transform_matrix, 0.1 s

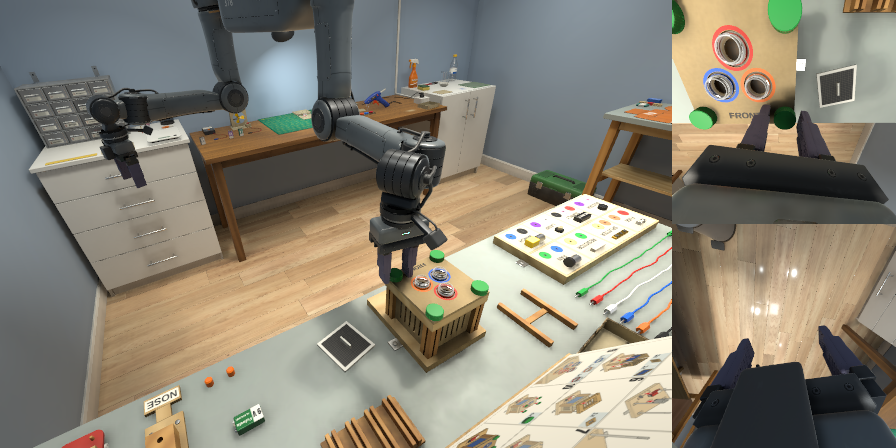R 393 -314 173, 0 0 -100, 0 -100 0, 94. L 241 536 139, 0 0 -100, 85 -52 0, 39. Base. Camera 664 773 565, -62 -57 -54, -65 76 -5
right matrix: 1.000 0.000 0.000 0.393 0.000 -1.000 0.000 -0.314 0.000 0.000 -1.000 0.173; gripper: 0.094
left matrix: 0.519 0.855 0.000 0.241 0.855 -0.519 -0.002 0.536 -0.002 0.001 -1.000 0.139; gripper: 0.039
base: 0.000 0.000 0.000

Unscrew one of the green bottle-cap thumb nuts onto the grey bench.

right matrix: 1.000 0.000 0.000 0.393 0.000 -1.000 0.000 -0.314 0.000 0.000 -1.000 0.174
left matrix: 0.531 0.848 0.000 0.241 0.848 -0.531 -0.002 0.536 -0.002 0.001 -1.000 0.139; gripper: 0.019
